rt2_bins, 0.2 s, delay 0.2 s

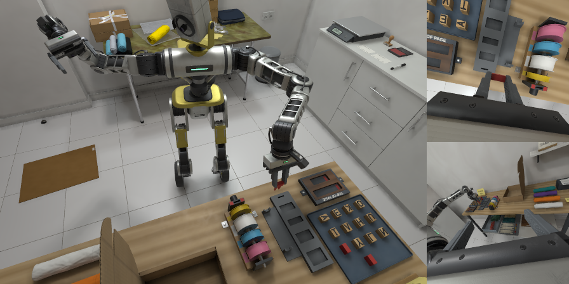R 200 -430 428, 77 56 -29, 55 -82 -13, 110. L 611 230 151, 30 6 -95, 21 -98 0, 29. Base. Camera 1001 -72 854, -65 10 -75, 14 99 1

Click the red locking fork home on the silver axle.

0 128 128 128 128 128 128 0 130 94 128 130 126 128 254 128 128 128
